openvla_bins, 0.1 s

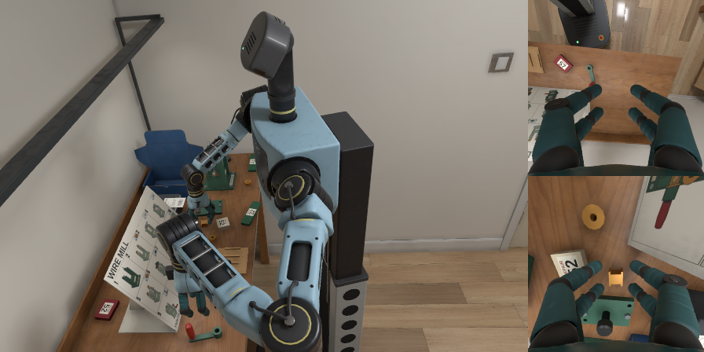R -245 174 1564, 8 80 59, -98 17 -9, 36, tips 19 -26 131, 19 26 131, -19 26 131, -19 -25 131. L -151 291 905, 9 80 59, 4 59 -81, 37, tips 19 27 131, 19 -26 131, -19 -26 131, -19 26 131. Base. Camera 1897, -8 -80 -59

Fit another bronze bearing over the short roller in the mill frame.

128 132 131 128 128 128 83 128 128 128 128 128 128 128 128 128 128 128 128 128 128 128 128 128 128 85 128 128 128 128 128 128 128 128 128 128 128 128 128 128 128
